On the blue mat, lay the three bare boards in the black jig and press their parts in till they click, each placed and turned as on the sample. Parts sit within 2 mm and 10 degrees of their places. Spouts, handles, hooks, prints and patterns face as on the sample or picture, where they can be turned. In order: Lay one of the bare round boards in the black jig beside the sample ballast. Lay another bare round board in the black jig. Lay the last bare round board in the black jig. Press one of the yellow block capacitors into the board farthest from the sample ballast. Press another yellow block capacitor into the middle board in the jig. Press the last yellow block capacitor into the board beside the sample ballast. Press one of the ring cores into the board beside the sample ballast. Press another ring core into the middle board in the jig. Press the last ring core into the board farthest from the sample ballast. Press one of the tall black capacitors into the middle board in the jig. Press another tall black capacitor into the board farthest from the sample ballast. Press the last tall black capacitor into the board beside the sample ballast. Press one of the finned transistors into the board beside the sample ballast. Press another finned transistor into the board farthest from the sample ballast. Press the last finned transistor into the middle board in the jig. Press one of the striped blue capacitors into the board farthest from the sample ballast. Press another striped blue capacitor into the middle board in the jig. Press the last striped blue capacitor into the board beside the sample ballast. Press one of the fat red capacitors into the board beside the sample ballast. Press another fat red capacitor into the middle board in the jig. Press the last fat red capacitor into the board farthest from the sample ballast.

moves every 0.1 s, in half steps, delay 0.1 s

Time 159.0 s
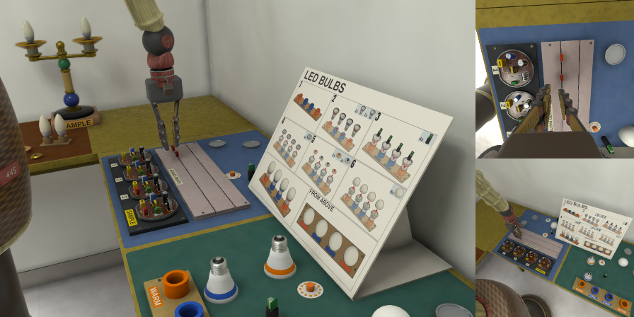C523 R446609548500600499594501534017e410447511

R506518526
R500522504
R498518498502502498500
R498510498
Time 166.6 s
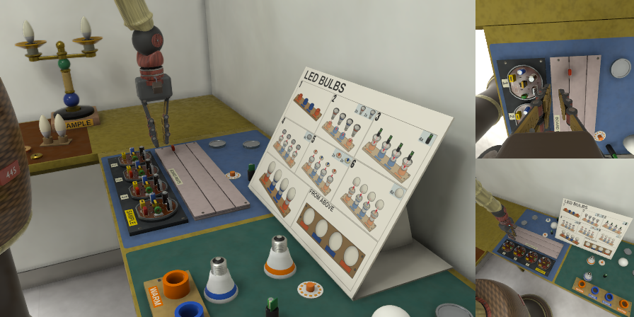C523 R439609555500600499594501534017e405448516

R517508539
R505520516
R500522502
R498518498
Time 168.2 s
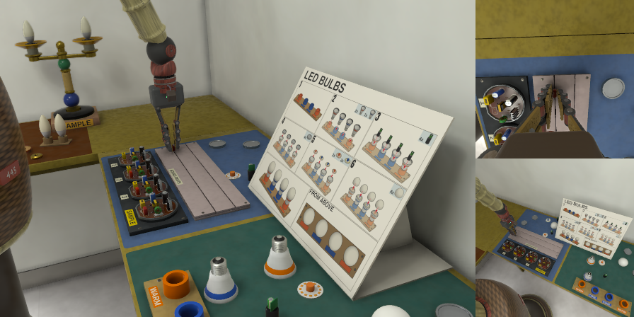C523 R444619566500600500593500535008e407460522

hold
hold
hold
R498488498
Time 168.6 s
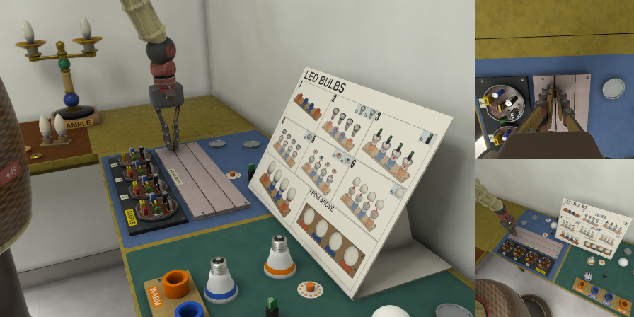C523 R443619566500600500593500536007e407460522

R498476498
R496454496
R487442491
R468448476
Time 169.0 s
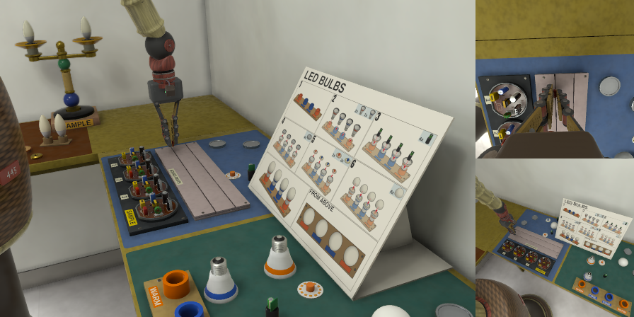C523 R443613565500600500593500536007e407456521

R445468458
R419486440500502500500
R404492431
R398498426
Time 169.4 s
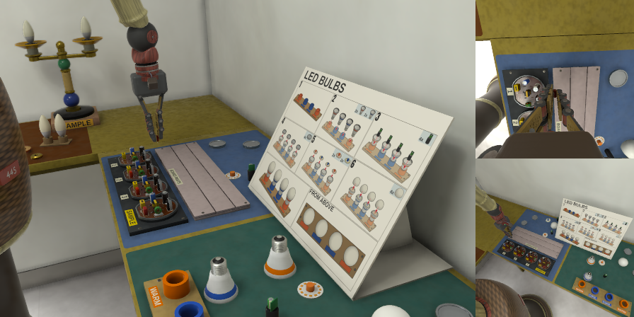C523 R431608557500600500594499535007e401446518

R404498431
R428498445
R453502464
R477514484
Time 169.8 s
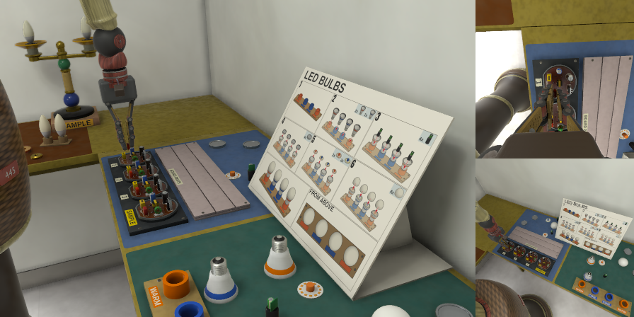C523 R414607544501600501594499535007e394439515

R489526493
R498526498
R500520498
hold
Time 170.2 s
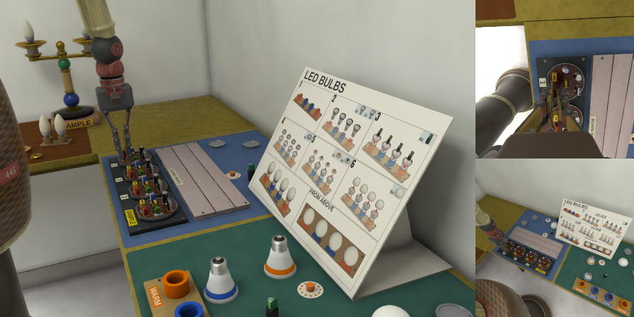C523 R413613543500600500594500535007e394443517

hold
hold
hold
hold
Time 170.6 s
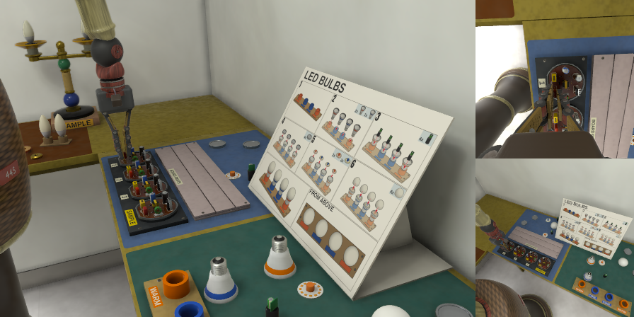C523 R413613543500600500594500535007e394444517

R498504498500502500500
R496508498
R496510498500502500500
R496506498
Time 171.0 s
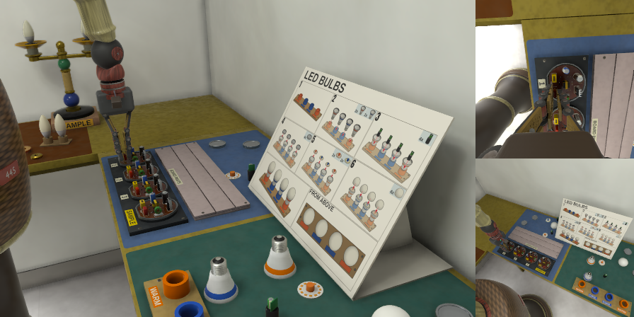C523 R412615543500600500594500534007e395445518

R498506498
R498508498
R498510498
R498508498
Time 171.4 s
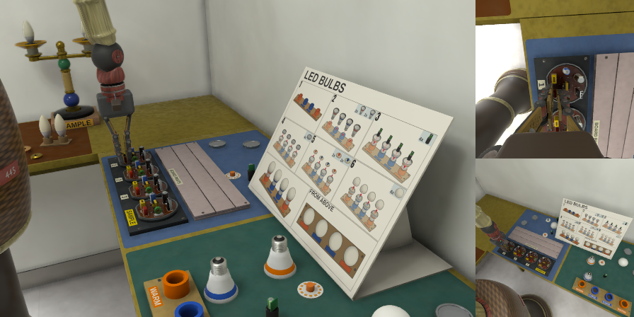C523 R412617543500600500594500534007e395447518

hold
hold
R498502498500500500510
R498498498500500500505
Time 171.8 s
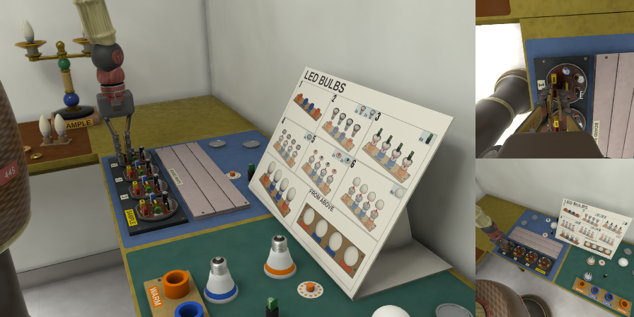C523 R412617543500600500594500534007e395447518

R498496498
hold
hold
hold
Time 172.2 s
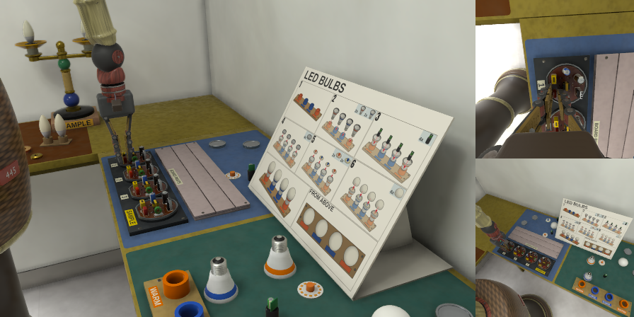C523 R412617543500600500594500534012e395447518

hold
hold
R500488500
R500474500
R500440498500504500500
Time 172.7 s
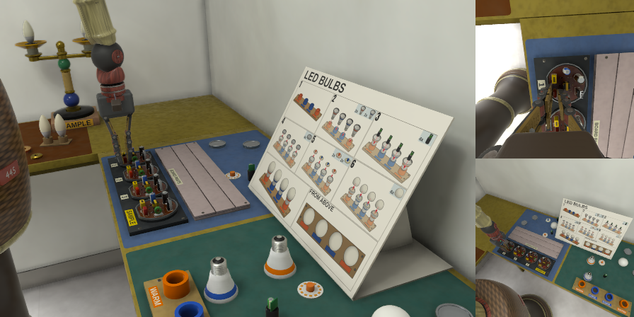C523 R412616543500600500594500534012e395446518

R501410492500510500540
R516386477500534500540
R531384459500562500540
R548406444500592500540
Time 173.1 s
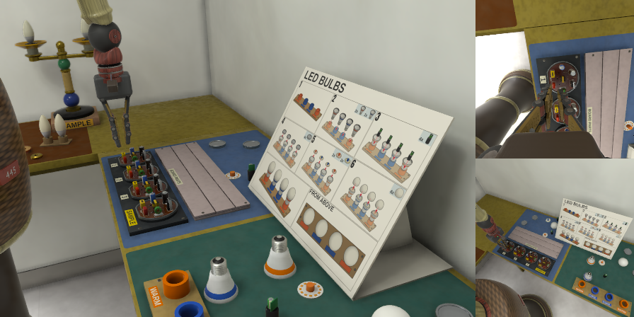C523 R414601541500600500597500524012e392433512

R557438431500612502540
R562470425498622502540
R562488427498622500540
R557498431498614500540
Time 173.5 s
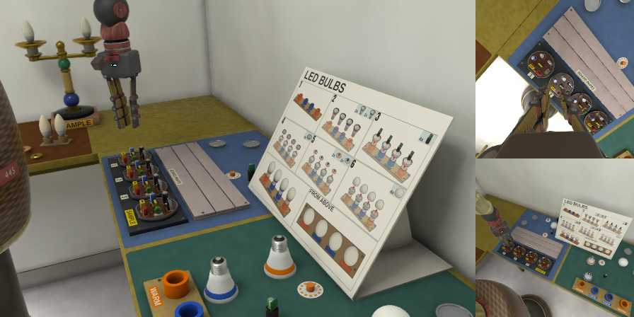C523 R425587529500600501589501455026e395422498

R547498440500600500540
R533496457500570500540
R516496475498538498540
R505496490498514498538
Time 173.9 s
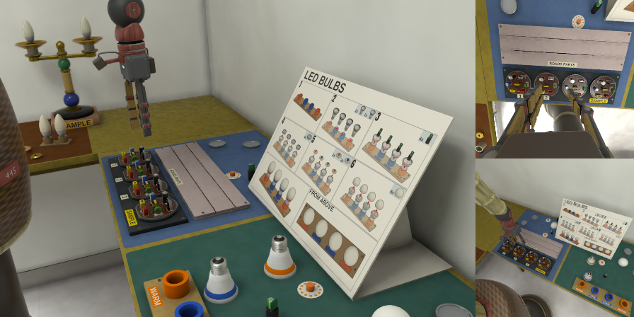C523 R435587518499600501540501408062e402422491

hold
hold
R498498498500500500500
hold
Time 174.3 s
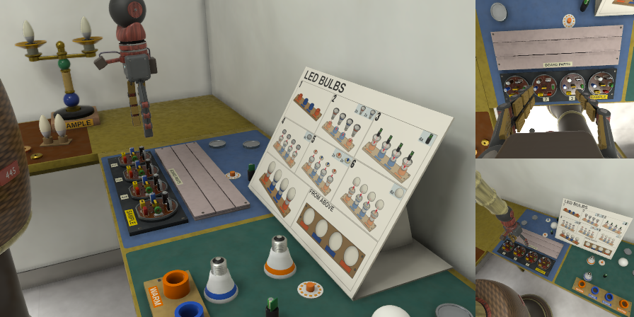C523 R436587517500600500534500406097e402422491

hold
hold
hold
hold
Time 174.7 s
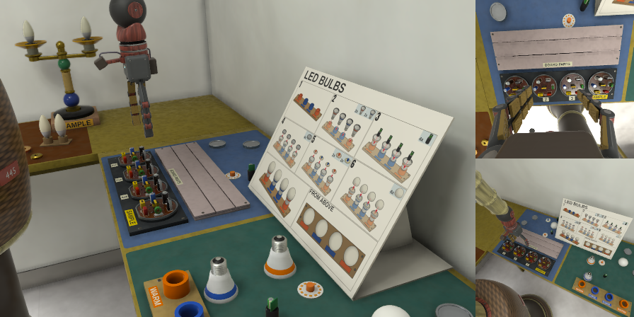C523 R436587516500600500534500406099e402422491

hold
hold
hold
hold
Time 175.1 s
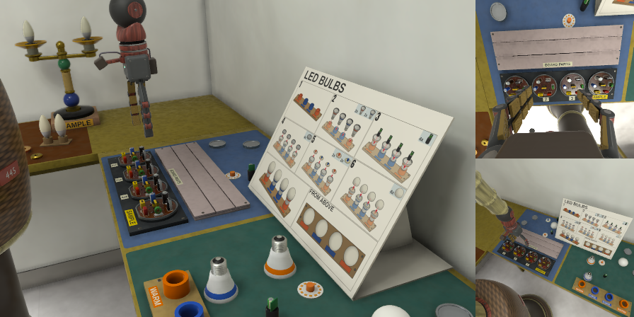C523 R436587516500600500534500406099e402422491

hold
hold
hold
hold
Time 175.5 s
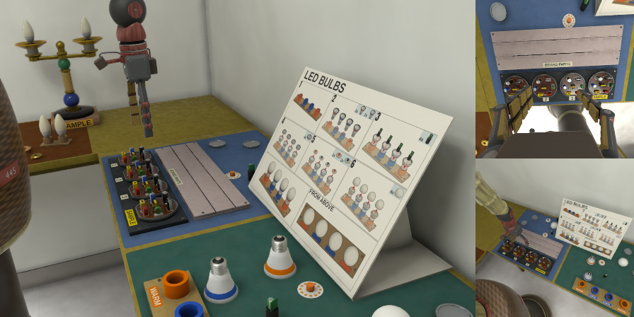C523 R436587516500600500534500406099e402422491

done
